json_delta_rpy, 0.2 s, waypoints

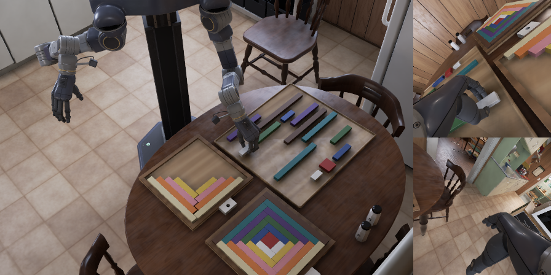R 332 -401 264, 0 0 -100, 88 -48 0, 96, tips 15 -12 123, 21 106 124, 4 106 125, -13 107 122, -28 104 102. L 490 232 27, 0 0 -100, -86 -51 0, 19, tips 15 -30 124, 24 -64 125, 6 -65 125, -10 -40 64, -21 -39 58. Base. Camera 1575 -97 1434, -64 10 -76, 21 98 -5

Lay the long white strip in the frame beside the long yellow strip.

{"right": {"position": {"x": 0.1, "y": 0.4, "z": 0.2}, "rotation": {"roll": -0.1, "pitch": 0.1, "yaw": -0.1}}, "left": {"position": {"x": 1.4, "y": -3.6, "z": 20.6}, "grip": 0.04, "thumb": {"thumb_x": 1.9, "thumb_y": -18.1, "thumb_z": -5.7}, "index": {"index_x": -1.0, "index_y": 11.0, "index_z": -3.0}, "middle": {"middle_x": 0.0, "middle_y": 9.0, "middle_z": -3.0}, "ring": {"ring_x": 0.0, "ring_y": 0.0, "ring_z": -3.0}, "little": {"little_x": 1.0, "little_y": -1.0, "little_z": -3.0}}, "base": {"forward": 0.5, "left": -0.4, "turn_left": 0.0}}
